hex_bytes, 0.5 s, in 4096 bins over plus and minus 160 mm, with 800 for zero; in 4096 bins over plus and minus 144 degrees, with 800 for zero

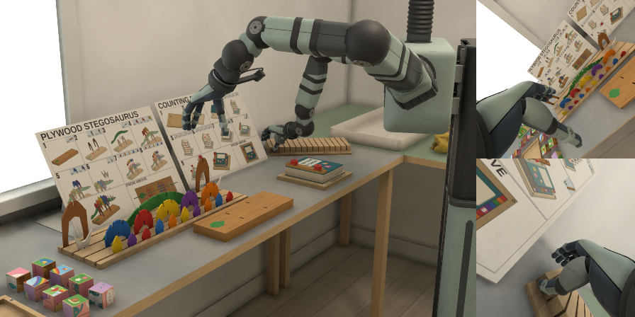R 115 654 2302, -33 85 41, -53 -52 67, 47, tips 13 11 104, 18 70 105, 4 70 105, -10 72 102. L -70 368 1433, 0 100 -1, 80 -1 -60, 81, tips 13 10 103, 18 -89 104, 3 -89 105, -11 -90 102. Base. Camera 694, 0 30 96, 100 0 0

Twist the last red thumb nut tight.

7937EF7E98018037FA61C8047F2800800800800800800800800800800800800800800800800000800800800800800800800800800800800800800800800
